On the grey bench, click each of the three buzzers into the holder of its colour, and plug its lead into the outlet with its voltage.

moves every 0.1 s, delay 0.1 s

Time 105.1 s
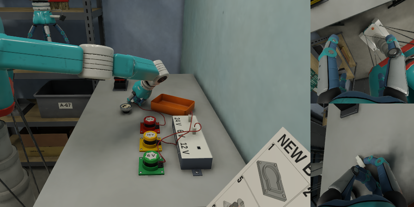C526 R474608477450576541554565446000t500524580i514500622m500495596r484500623e456543404 L390546485500600500549500413126t500573623i573500623m500427623r427500623e348459532

R500501499r506500500
Rr506500500
hold
R498502498499500500500r508500499
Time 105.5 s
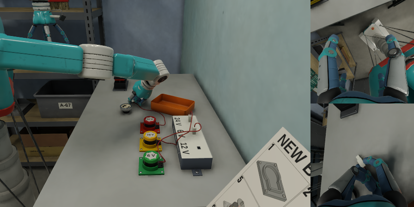C526 R475608477450576541554565446000t500523579i512500624m500495596r488500625e456543404 L390546485500600500549501413126t500573623i573500623m500427623r427500623e348459532

Rt500500505r507500498
Rt500500506i494500498
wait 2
R499501499
Rt500499504
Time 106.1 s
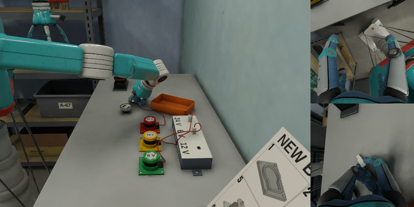C526 R475608477450576541554564446000t500524580i513500624m500495596r489500626e456542404 L390546485500600500549501413126t500573623i573500623m500427623r427500623e348459532

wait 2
Ri492500498r512500494
hold
Rt500500505
R498501499t500500506i493500498
hold
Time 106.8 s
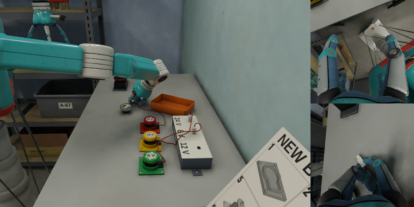C526 R475608477450576541554564446000t500524579i512500625m500495596r489500626e457542404 L390546485500600500549500413126t500573623i573500623m500427623r427500623e348459532

hold
hold
Rt500499504i492500497
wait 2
R499493499
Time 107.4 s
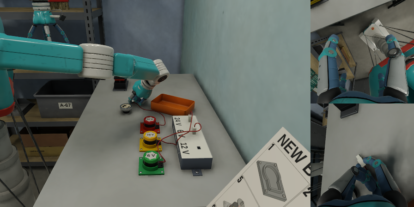C526 R475608477450576541554564446000t500524579i512500625m500495596r489500626e457542403 L390546485500600500549500413126t500573623i573500623m500427623r427500623e348459532

R499485498e504487494
R500479498t500500505e505482493
R500478497i490500496r510500495
R501476497
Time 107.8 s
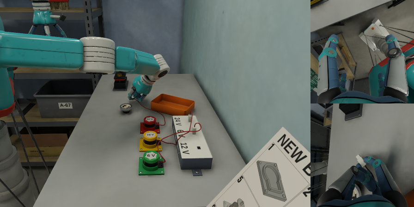C526 R475602476450577541554564445000t500524579i513500626m500495596r490500625e458538401 L390546485500600500549501413126t500573623i573500623m500427623r427500623e348459532

R501474496t500500506i490501497
R502470494500500499500r509500496
R506467490500499497500
R513468481499498492500
